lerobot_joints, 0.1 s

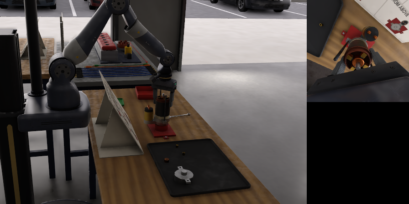R joints 0 45 87 0 48 -50, 526 -1 151, 0 0 -100, -77 64 0, 71. Torso joints 586. Base. Camera 40 -1538 783, 26 90 -36, 97 -26 4
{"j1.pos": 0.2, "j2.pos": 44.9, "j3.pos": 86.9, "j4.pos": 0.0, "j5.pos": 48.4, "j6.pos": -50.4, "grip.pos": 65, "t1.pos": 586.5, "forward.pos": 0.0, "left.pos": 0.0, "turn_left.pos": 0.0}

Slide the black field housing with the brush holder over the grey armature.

{"j1.pos": 0.1, "j2.pos": 44.9, "j3.pos": 86.9, "j4.pos": 0.0, "j5.pos": 48.5, "j6.pos": -50.3, "grip.pos": 80, "t1.pos": 586.8, "forward.pos": 0.0, "left.pos": 0.0, "turn_left.pos": 0.0}
